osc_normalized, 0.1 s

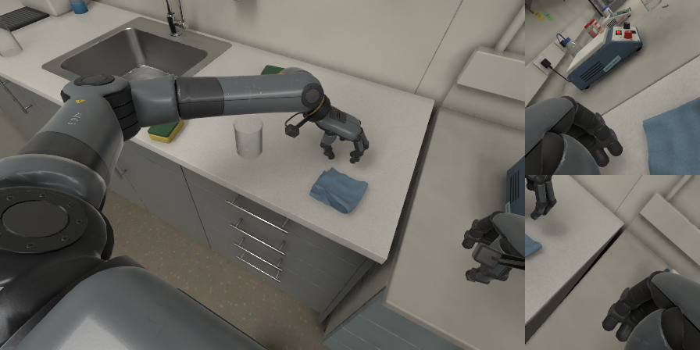R 421 -171 139, 0 0 -100, 100 4 0, 36, tips 17 20 123, 26 73 125, 6 73 124, -13 41 67. L 613 95 51, 11 -15 -98, -29 94 -18, 35, tips 17 -21 123, 26 -73 125, 6 -73 125, -13 -41 66. Camera 116 38 556, 53 31 -79, 50 -87 0

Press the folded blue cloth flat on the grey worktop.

[0.000, 0.000, 0.000, 0.000, 0.000, 0.000, 0.23, 0.000, 0.000, 0.000, 0.000, 0.000, 0.000, 0.000, 0.000, 0.000, 0.000, 0.000, 0.000, 0.000, 0.000, 0.000, 0.000, 0.000, 0.000, 0.26, 0.000, 0.000, 0.000, 0.000, 0.000, 0.000, 0.000, 0.000, 0.000, 0.000, 0.000, 0.000]
